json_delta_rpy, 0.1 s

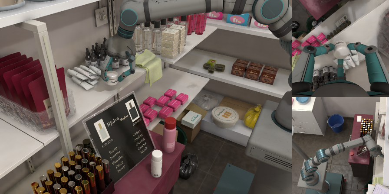R 702 304 251, 28 15 -95, 84 44 31, 47, tips 0 -32 178, 30 19 178, -27 16 178. Camera 109 987 741, 44 -70 -55, -84 -54 1

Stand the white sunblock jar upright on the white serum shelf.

{"arm": {"position": {"x": 9.6, "y": -1.1, "z": -5.5}, "rotation": {"roll": -0.4, "pitch": 2.1, "yaw": 0.0}, "grip": 0.17}}
